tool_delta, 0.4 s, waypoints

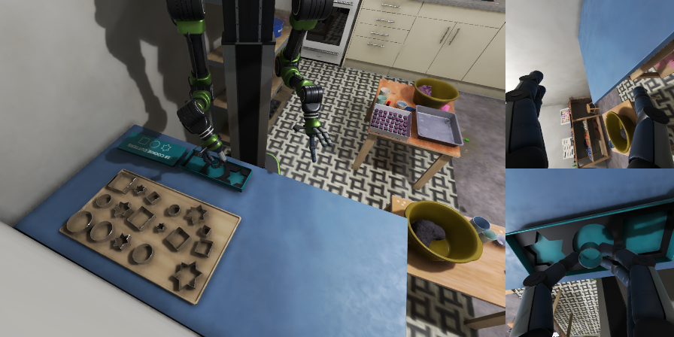R -148 740 644, 1 100 0, -87 0 49, 27, tips 0 -23 145, 12 21 146, -12 21 146. L 277 671 646, 17 32 -93, -6 95 31, 126, tips 0 75 145, 12 -74 147, -12 -74 147. Base. Camera 1612, 1 77 64, 100 -1 0

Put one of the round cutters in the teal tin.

R493505512500500500485t500506498i500496499m500496499 L500500500500500500500 B500500500
